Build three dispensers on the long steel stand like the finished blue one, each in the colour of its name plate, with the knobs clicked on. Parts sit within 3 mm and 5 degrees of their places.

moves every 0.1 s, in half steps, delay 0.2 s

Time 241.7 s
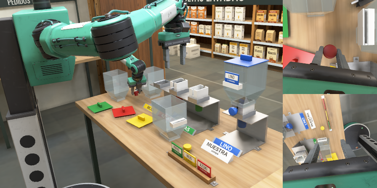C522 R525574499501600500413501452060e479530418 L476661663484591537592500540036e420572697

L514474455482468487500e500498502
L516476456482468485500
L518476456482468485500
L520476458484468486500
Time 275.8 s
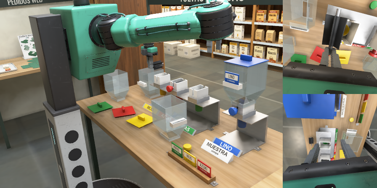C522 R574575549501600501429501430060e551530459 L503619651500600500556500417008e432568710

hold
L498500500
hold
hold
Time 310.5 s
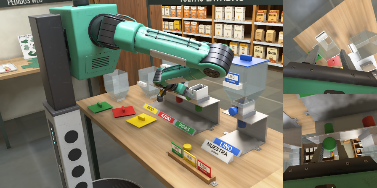C522 R549637573563565542445500583036e557566476 L445594715500600500598500483060e352541707

R500496498500500502500
R500496498497500506500
R495498493
R489498490
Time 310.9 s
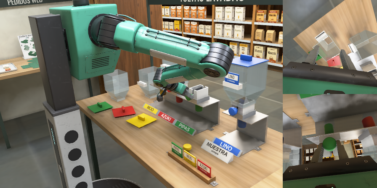C522 R549637573563566542445500583036e557565476 L444594715500600500598500483060e352541707

hold
hold
hold
R500500498
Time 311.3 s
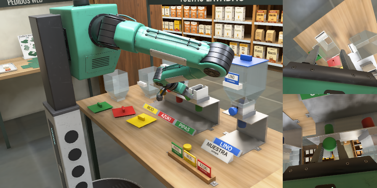C522 R548637573562567541445500583036e557565476 L445594715500600500598500483060e352541707

R504500501
R506498501
hold
hold
hold
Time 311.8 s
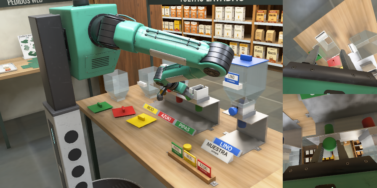C522 R549637573562567541445500583036e557565476 L444594715500600500598500483060e352541707

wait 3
R498502498
hold
hold
R499500496500500502519 L511500477500508500500
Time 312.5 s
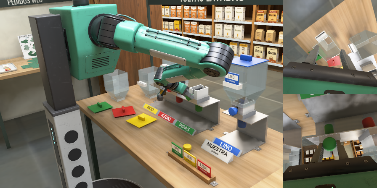C522 R549637573562567541445500583036e557565476 L444594715500600500598500483060e352541707

R497498495 L526500457500516500500
R484492488 L539500435502526500500
R471484478498500500500e499494492 L542498425502530500500
R467470475495496505500 L543498419500532500500
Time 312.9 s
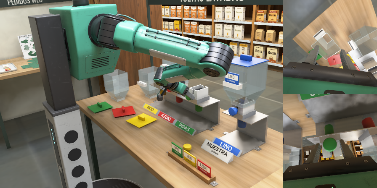C522 R549637573561568541445500583055e557565476 L448594710500600500597500475060e354542708

R476456483490492513500 L538496424500530502500
R504444501485488520500 L530496440500522500500e552508519
R536436517483486524505 L522496459500514500500e539502513
R555430526480486526500 L511498479500508500500e523500507
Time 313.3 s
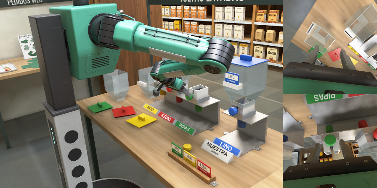C522 R543630569555573540442500581055e557561472 L457594694499600501589501455060e366546713

R561430528478484525500 L501500492e508502503
R559426526478484525500 Le500506500
R552420521478484527500
R537412513476484525500 L498498498
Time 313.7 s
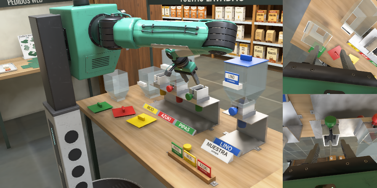C522 R555616575538587533433501574060e558545470 L459594691499600501587501450060e371546715

R520404505474484525500
R497400495475484523500e505440525
R479398489475484523500
R468402484475484521500
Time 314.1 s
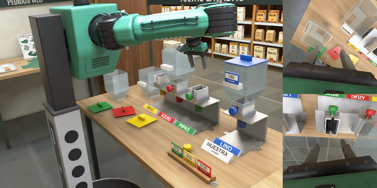C522 R562598577519596520425501566060e559532474 L459594691499600501587501450060e371547715

R468408482475486519500
R478428485480490515500
R487450490486492510500
R495476493493496505500
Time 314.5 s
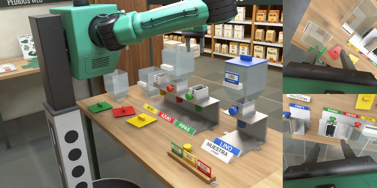C522 R557578574504600505418501558060e559521478 L459594691499600501587501450060e371547715

R497492495
hold
hold
hold
hold
